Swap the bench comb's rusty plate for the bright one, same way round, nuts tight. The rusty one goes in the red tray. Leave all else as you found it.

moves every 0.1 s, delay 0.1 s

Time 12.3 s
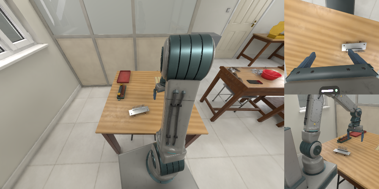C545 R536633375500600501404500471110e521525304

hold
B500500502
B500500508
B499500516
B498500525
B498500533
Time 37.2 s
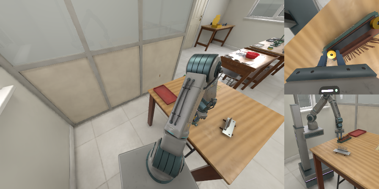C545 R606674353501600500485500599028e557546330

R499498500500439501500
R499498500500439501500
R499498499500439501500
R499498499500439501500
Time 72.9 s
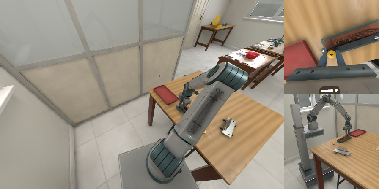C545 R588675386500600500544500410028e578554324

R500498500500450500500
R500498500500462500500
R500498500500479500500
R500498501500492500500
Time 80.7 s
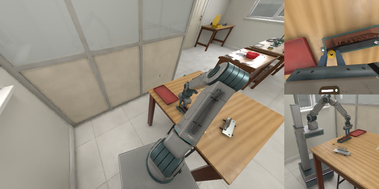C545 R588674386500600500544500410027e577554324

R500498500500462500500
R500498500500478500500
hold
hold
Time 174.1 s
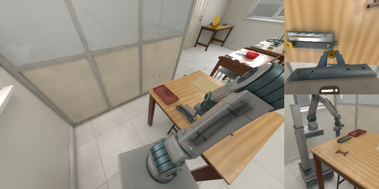C545 R605665349500600500566500425027e578541298

R498508502501491500500e511507497
Re504503499
R500499500500500500500
hold
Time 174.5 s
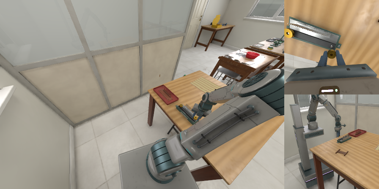C545 R604668350500600500580500440027e582544296

R500500500
hold
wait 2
R503502504
R505505507
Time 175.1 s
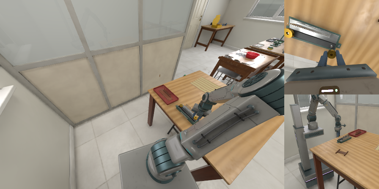C545 R604668350500600500580500440027e583544297

R506508508
R504508506
R502507503
R500507501
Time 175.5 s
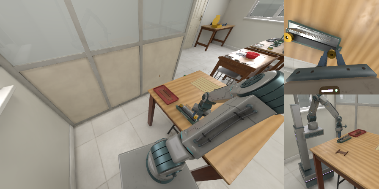C545 R606671353500600500580500440027e585547299

R500508500
R500507500
R500504500
hold
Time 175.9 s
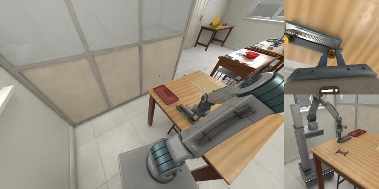C545 R606674353500600500580500440027e586548300

R500502500
hold
R500502500500502500500
R500502500500513500500
R500502500500527500500
R500502500500543500500
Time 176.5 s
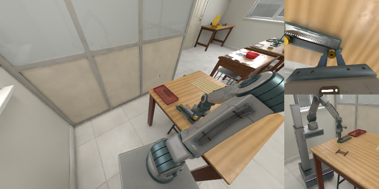C545 R606674353500600500572500431027e585548302

R500502500500555500500
R500502500499561499500
R500502500499562499500
R500502500499562500500
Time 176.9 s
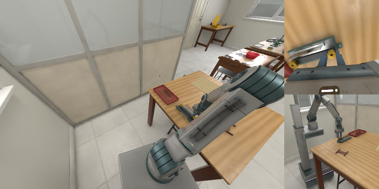C545 R606674353500600500516500401027e580546306

R499502500499562500500
R499502500499562500500
R499502500499562500500
R499502500499562500500
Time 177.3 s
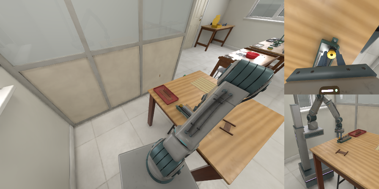C545 R606674353500600501435500424027e574544313

R499502500499562500500
R499502500499562500500
R499502500499562500500
R499502500499562500500
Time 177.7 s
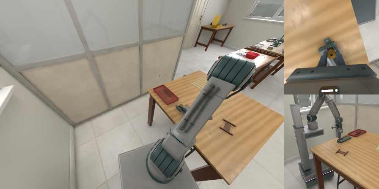C545 R606674353500600501401500511027e566544321

R499502500499562500500
R499502500499562500500
R499502500499562500500
R499502500499562500500
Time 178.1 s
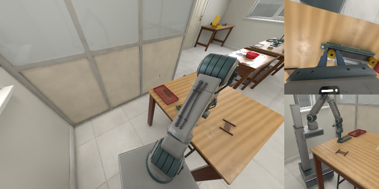C545 R606674353501600500444500583027e560545328

R499502500499562500500
R499502500499562500500
R499502500499562500500
R499502500499562500500
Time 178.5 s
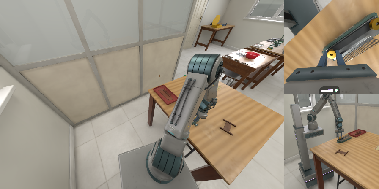C545 R606674353500600500527500596027e553547335

R499502500499562500500
R499502500499562500500
R499502500499562500500
R499502500499562500500
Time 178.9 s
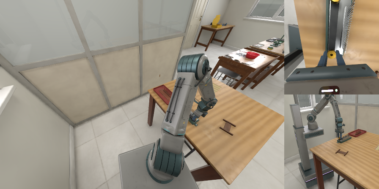C545 R606674353501600500591499542027e546552342

R499501500500562500500
R499501500500562500500
R499501500499560501500
R499501500500551501500
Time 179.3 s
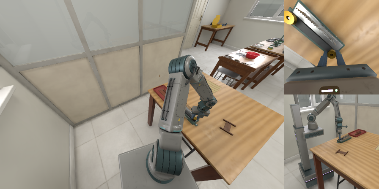C545 R606674353501600500591500458027e540557349

R499501500500539500500
R499501500500522500500
hold
hold
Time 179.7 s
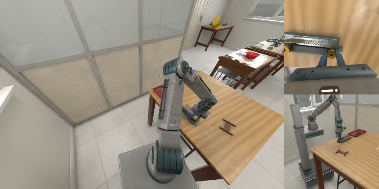C545 R606674353500600500563500422027e538560351

hold
R499501500500500500510
R500500500500498500500
R500499500500487500500
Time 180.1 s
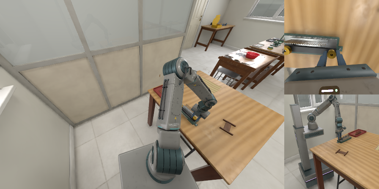C545 R606674353500600500562500421037e538560351

R501499500500473500500
R500500500500457500500
R500500500500446501500
R500499500500440501500
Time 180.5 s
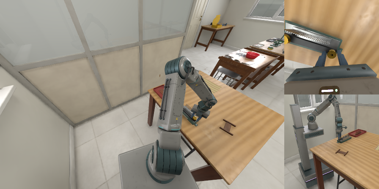C545 R606674353500600500585500447037e540558349

R500499499501439500500
R500500500501439500500
R500500500500439500500
R500500500500439500500
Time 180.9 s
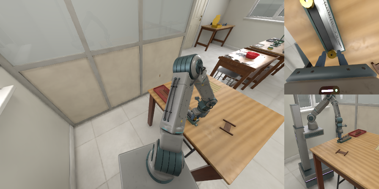C545 R606674353500600500596500530037e547552342

R500500500501439501500
R500500499501439501500
R500500500500439500500
R499500500500439500500
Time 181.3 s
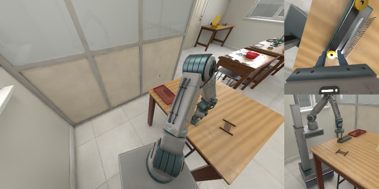C545 R606674353500600500529500596037e555547333

R499500500500439501500
R501500500500439501500
R500499500501439500500
R500500500501439500500
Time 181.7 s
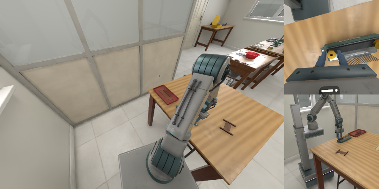C545 R606674353500600500455500589037e560545328

R500500499500439500500
R500500500500439501500
R500500500500440501500
R500500500501440501500
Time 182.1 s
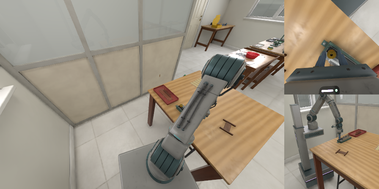C545 R606674353500600500401500513037e568544320

R500500500501439500500
R500500500501439500500
R500500500500439500500
R500500500500439500500
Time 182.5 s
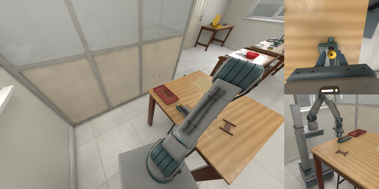C545 R606674353500600500426500433037e574544313

R500500500500439501500
R500500499500440501500
R500500500501440501500
R499500500501439500500
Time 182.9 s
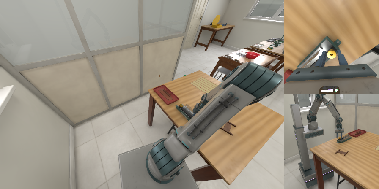C545 R606674353500600499503500400037e580546306

R500500500501441500500
R500500500500450500500
R500500500500462501500
R500500500500479500500
